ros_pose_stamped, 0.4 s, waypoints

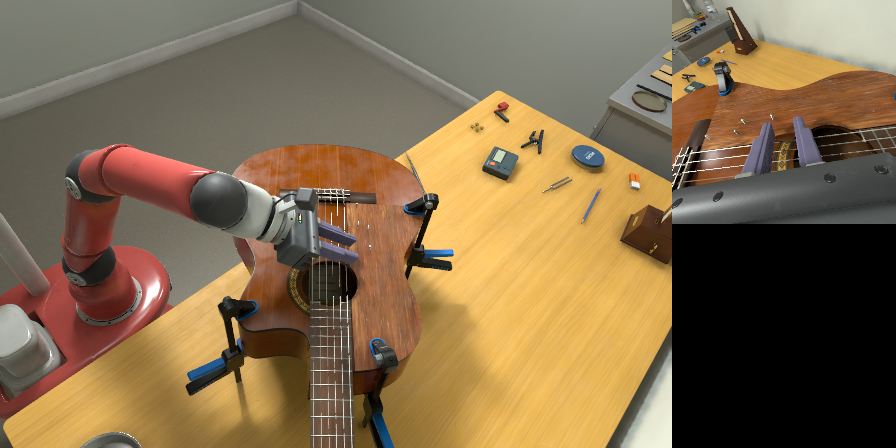R 330 -569 265, 66 -56 -50, -65 -76 0, 25. Camera -42 -838 853, 51 41 -76, 70 -71 9
pose: {position: {x: 0.3301, y: -0.5687, z: 0.2648}, orientation: {x: 0.813, y: -0.299, z: 0.468, w: 0.173}}
gripper: {position: 0.0249}

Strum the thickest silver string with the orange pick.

pose: {position: {x: 0.3331, y: -0.5717, z: 0.2609}, orientation: {x: 0.812, y: -0.303, z: 0.467, w: 0.174}}
gripper: {position: 0.0235}
